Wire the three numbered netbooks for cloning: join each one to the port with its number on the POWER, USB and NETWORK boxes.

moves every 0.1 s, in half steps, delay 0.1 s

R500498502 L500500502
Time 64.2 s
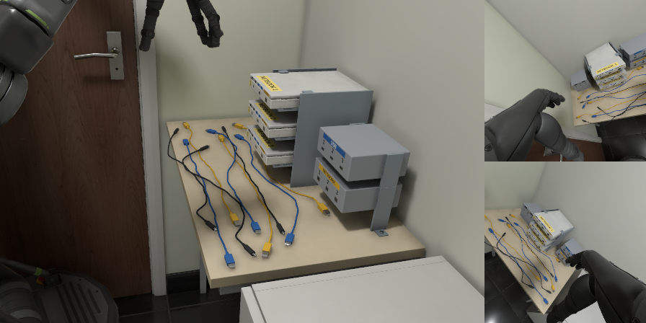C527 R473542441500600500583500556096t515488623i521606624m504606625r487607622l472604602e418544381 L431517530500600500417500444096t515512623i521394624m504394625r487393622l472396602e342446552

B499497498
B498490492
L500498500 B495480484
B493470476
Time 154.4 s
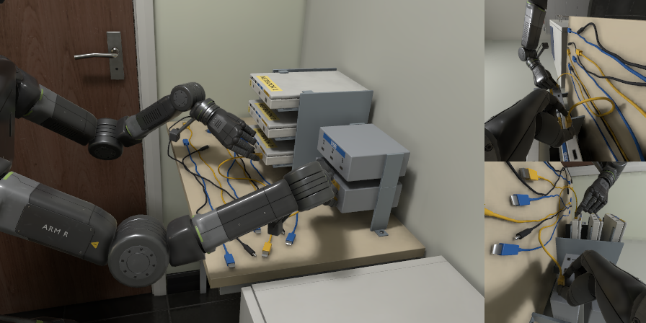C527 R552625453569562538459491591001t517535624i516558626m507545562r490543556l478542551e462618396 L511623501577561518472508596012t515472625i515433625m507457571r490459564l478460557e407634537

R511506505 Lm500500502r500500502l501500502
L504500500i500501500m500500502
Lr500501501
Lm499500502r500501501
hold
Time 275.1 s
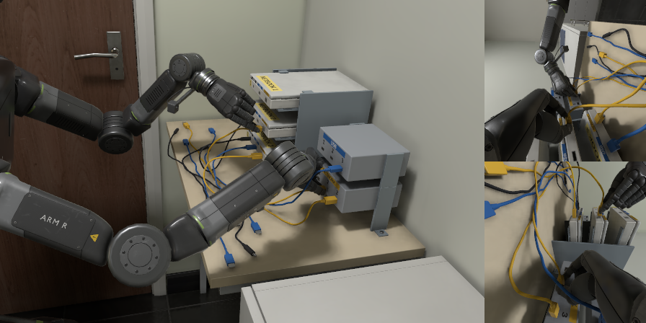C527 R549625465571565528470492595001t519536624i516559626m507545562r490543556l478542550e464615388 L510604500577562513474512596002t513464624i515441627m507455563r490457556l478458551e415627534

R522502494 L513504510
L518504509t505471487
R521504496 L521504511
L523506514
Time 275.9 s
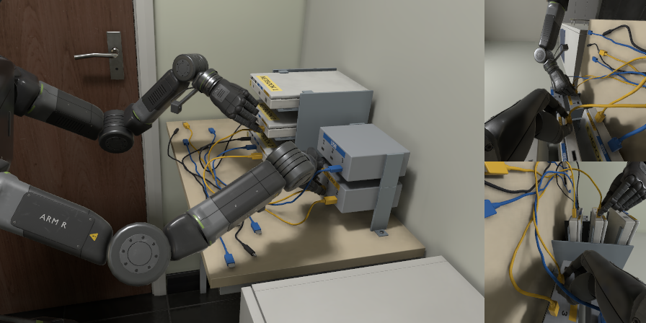C527 R549625464571565528469492595000t519538624i516560627m507545562r490543556l478542550e464614388 L512605501577562513474512596001t514464624i516442627m507455563r490457556l478458551e416626533

hold
R522504494t500530486i506465482 L510500508t502484495i503517494
R523504492t500531486i506464482 L502496505t500499500i500501500
R523504490 L501496503t500501500i500499500
R523502492 L499498502t500502500i499499500
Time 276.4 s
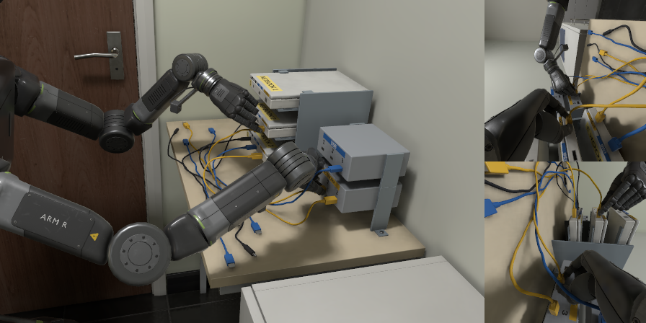C527 R549625464571565529469492595000t520539623i516562627m507545562r490543556l478542550e464614388 L512604501577562514474512596004t514466625i516439627m507455563r490457556l478458551e416626533

L499498502t500502499i500499499
Lt500503500i500499499
R522504494 Lt500507500i499493498m500502503r500501504l501501503
Lt501505500i499494498m500501504
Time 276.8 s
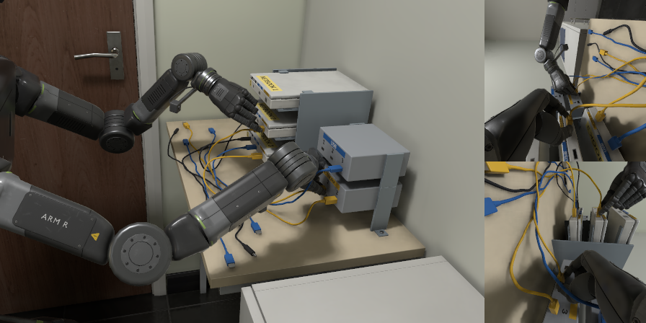C527 R549625464570565529469492595000t520540623i516562627m507545562r490543556l478542550e464614388 L512604501577562514473512596009t514469624i515436626m507455563r490458556l478459551e416626534

L501500498i499496498m500501507r500502507l501502506
Li500501500l500501503
Lm499500502r500500504
Lm499500502r500500502l500500502
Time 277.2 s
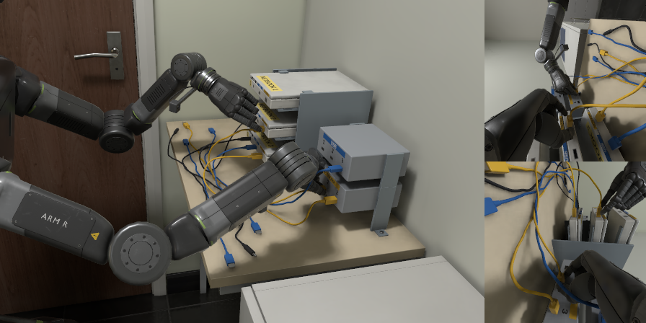C527 R549625464570565529469492595000t520540623i516562627m507545562r490543556l478542550e464614388 L511604501577562514473512596013t514472624i515433625m507456570r490459563l478460556e416627534

Lm500500502r500500502
Lm500500502r500500502
Lm500500502r500500502l501500502
L505502498m500500502
L507504499m500500502r500501501
Lm500500502
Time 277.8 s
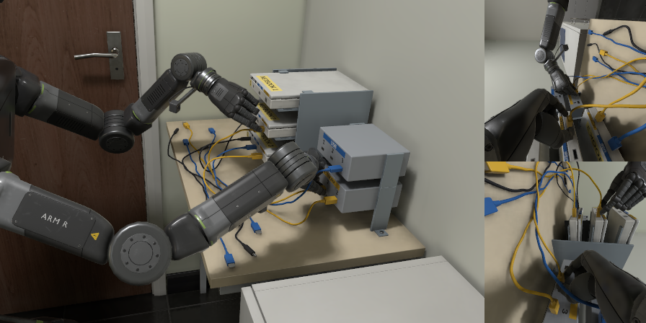C527 R549625464570565529469492595000t520540623i516562627m507545562r490543556l478542550e464614388 L512604501577562514473512596012t514472624i515434625m506457572r490459566l479461559e416627533

hold
hold
R522502489t499529485i506461480
R523500486i507461480
R525500486
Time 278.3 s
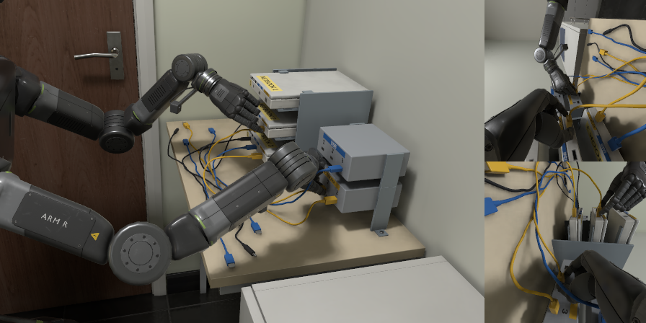C527 R550625464570565529469492595000t520541623i516563627m507545562r490543556l478542550e464614388 L512604501577562514473512596012t514472624i515434625m506457574r490460566l479461559e416627533

hold
hold
R520500489
hold
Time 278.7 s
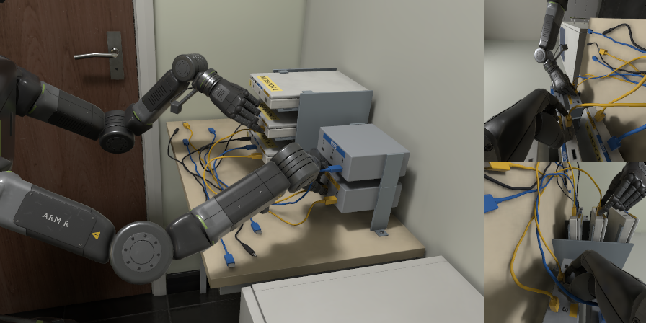C527 R550625464570565529468492595000t519541623i516564627m507545562r490543556l478542550e464614388 L512604501577562514473512596012t514472624i515434625m506457574r490460566l479461559e416627533

hold
hold
R509498495t500524488i507462482m500500501r500500501l501500501
R501496503t498510495i503477491m500498503r500498504l501498502 L501498498
R497496501t496493501i500495497m500497507r500498507l501497505 L494492498
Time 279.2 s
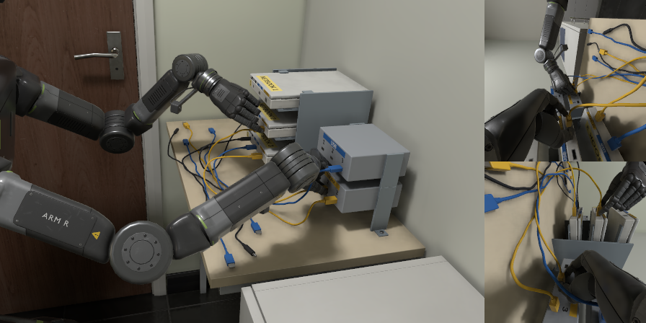C527 R550625464571565529469492595000t519541623i515563627m507545563r490543556l478542551e464614388 L512605501577562514473512596012t514472624i515434625m506457574r490460566l479461559e416627533

R498496499t496488501i500503498m500499510r500498508l501498508 L485486500
Rt496488501r500499506 L469480513
R495494496i500503499r500499503 L456480528
R484488496t497492501m499500502r500500502 L453490546500494500500e475512524
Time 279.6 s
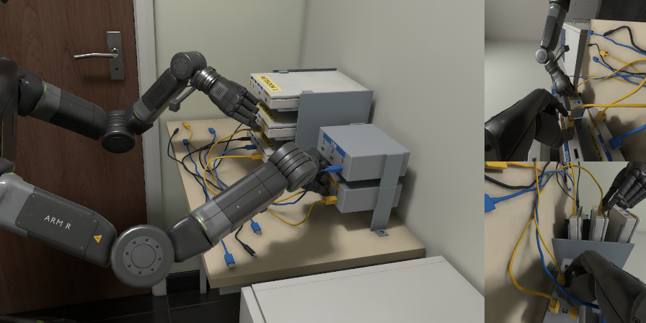C527 R550625464571564528470492595009t516530624i515566625m507543572r490541565l479539559e464615387 L509602502577562514473512596012t515472624i515434625m506457574r490460566l479461559e414627536

R470482501500502500500i500500501m499500502r500500501 L458504556500488500500t500498500i500503500
R440480514500508500500t500501500 L459518557502482501500t501497500i501504499r500500499
R412480529498518499500i500499500 L460524555502480501500t502489497i502512496m500500498r500500498l500500499
R398490534498532499500t501503500 L461528549500478500500t501500500i500502500m500500501r500500499l500500501
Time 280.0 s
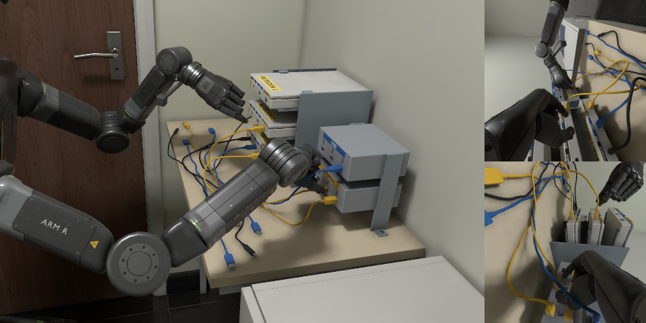C527 R542622465572564525474492596014t514526624i515567626m506543574r490540566l479539559e461619382 L500604513576562521465511593008t515470624i516437625m506457574r490460566l479461559e406631542

R398496527500544500500t501503500i500498500 L462532545500476500500t501493498i501507498m500500499r500500499l500500499
R410500502503552499500t501504499i500495499m500500499 L461536542502476501500t501489496i502511496m500500497r500500497l501500497
R426500476502556496500t500502500i499499500m500501500 L464536541502476501500t499502501i499498501m500500501r500500501l501500500
R439502453501556498500t500505499i500495499m500500499e468546515 L464536539502474501500t500499500i500500501m499500500r500499500l501500500e453532498
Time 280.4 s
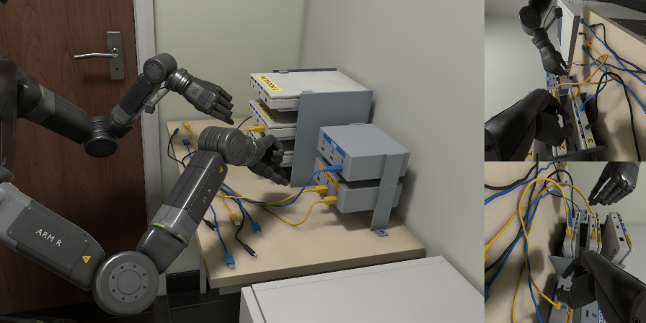C527 R523621468577564502504493600008t515530624i515563625m506543574r490540566l479539559e456628382 L492611523571562533450511586000t516460621i517448622m507457572r490460564l479461557e396637544

R447502444501556498500t500499500i500501500m500500501 L464536539503474499500t499509503i498490503m500500502r500500502l500500502e453532494
R457502437501558498500 L464536541503474499500m500500501r500500501
R462504435501558498500 L465536542500476500500
R465506432498556499500 L465538544500476500500m500500501
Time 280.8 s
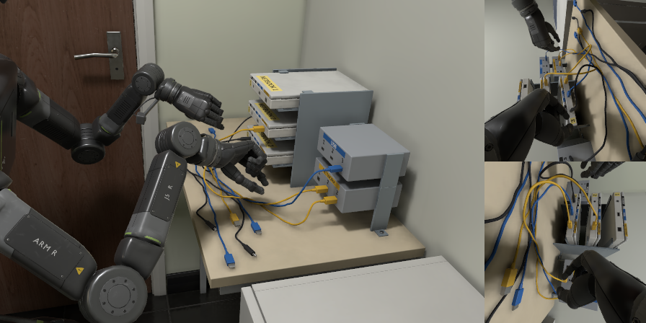C527 R513622455573563473541491591008t515530624i516563625m506543575r490540566l479539559e450635385 L485618532565561546436510576006t515468624i516439625m506457574r490460566l479461559e386643543

R469510427498556499500 L465540544502478501500
R481520421498554499500 L467540543502480501500
R490530418498550499500 L471544540502484501500
R501542429498538499500 L477542530
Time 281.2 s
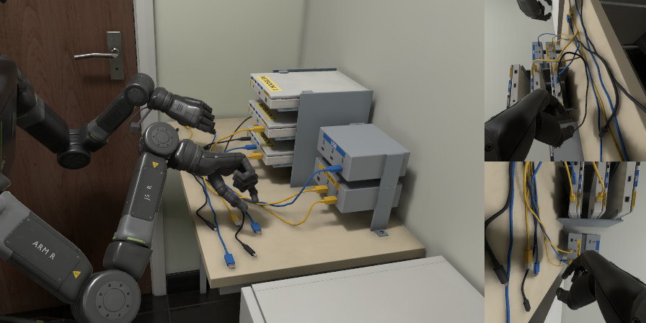C527 R507625440559562448571490569009t515529624i516563625m506543575r490540566l479539559e447639385 L478627542557561555425510566008t515469624i515438625m506457575r490460566l479461559e375648543

R507548447498524499500 L484538517500496500500e463516489
R507542468 L492528510500498500500
R502528486500504500500 L497516503
R500514496 L498506499
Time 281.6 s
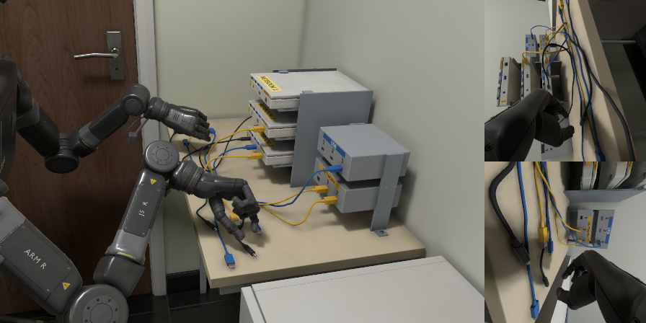C527 R508633430551562440581490558009t515529624i516563625m506543575r490540566l479539559e443642380 L476634545555561557424510564008t515469624i515438625m506457575r490460566l479461559e370650542

hold
hold
hold
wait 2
L496496498
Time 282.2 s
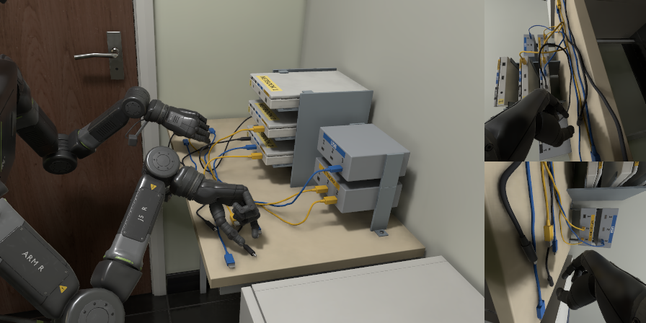C527 R508635430551562440581490558009t515529624i516563625m506543575r490540566l479539559e442642380 L476635545555561557424510564008t515469624i515438625m506457575r490460566l479461559e369650541

R501498498 L496494498
hold
L496496498
hold
